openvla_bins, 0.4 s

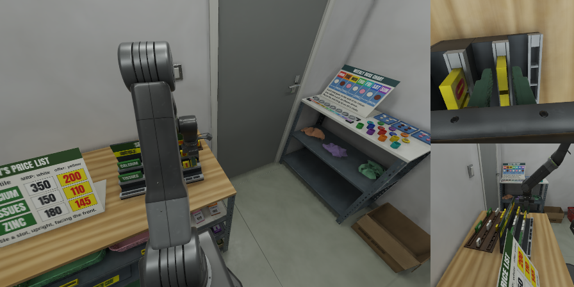R -112 88 873, 0 75 66, 28 63 -72, 26. Base. Camera 733, 0 -75 -66

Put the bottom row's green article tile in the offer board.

131 115 119 128 129 127 60 128 128 128
